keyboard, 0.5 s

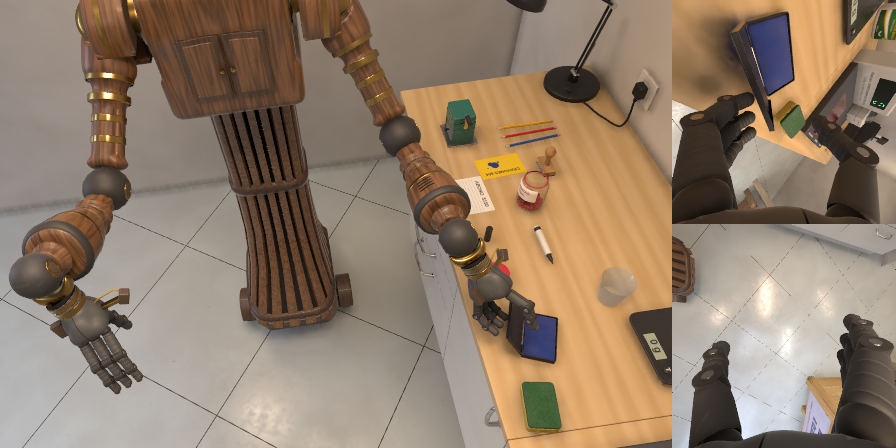R -476 951 459, 33 93 -14, 31 -25 -92, 126, tips 0 -75 145, 23 74 147, 0 74 147, -23 74 147. L 296 1063 549, 52 74 -43, 62 -67 -41, 67, tips 0 43 145, 23 -41 147, 0 -42 146, -23 -41 147. Camera 1165, -6 79 62, 100 7 0

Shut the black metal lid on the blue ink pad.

L> d18 r9 s4 e2 l1 x1
